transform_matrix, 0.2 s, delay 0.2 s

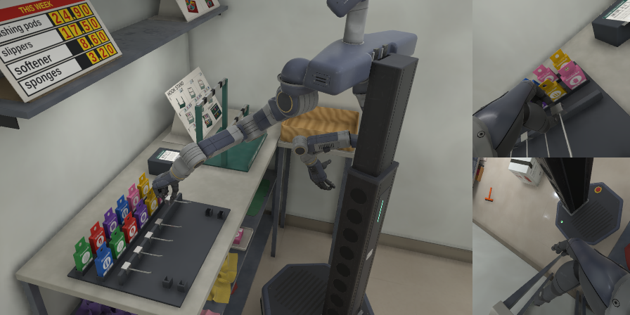R 147 -228 -21, -10 -90 -43, -49 42 -76, 96, tips 15 -12 123, 21 106 124, 4 106 125, -13 107 122, -28 104 102. L 402 492 98, 0 1 -100, -90 -43 0, 5, tips 15 -32 124, 17 -60 126, 6 -45 63, -10 -42 57, -21 -41 51. Base. Camera -536 1167 944, 58 -64 -51, -74 -68 1
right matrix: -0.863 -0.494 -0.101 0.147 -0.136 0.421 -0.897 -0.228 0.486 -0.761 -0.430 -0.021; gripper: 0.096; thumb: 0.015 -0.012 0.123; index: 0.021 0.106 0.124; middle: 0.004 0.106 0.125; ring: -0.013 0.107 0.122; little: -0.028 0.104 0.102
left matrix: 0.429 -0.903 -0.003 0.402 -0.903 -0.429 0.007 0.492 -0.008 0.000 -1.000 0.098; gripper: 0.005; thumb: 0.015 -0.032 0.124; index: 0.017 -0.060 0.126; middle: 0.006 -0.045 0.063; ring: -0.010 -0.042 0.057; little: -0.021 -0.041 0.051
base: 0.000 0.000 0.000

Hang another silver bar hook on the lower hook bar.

right matrix: -0.863 -0.495 -0.101 0.147 -0.136 0.421 -0.897 -0.229 0.486 -0.760 -0.430 -0.022
left matrix: 0.429 -0.903 -0.004 0.415 -0.903 -0.429 0.006 0.425 -0.007 0.002 -1.000 0.147; gripper: 0.000; thumb: 0.018 -0.050 0.117; index: 0.019 -0.039 0.118; ring: -0.010 -0.044 0.056; little: -0.021 -0.042 0.050
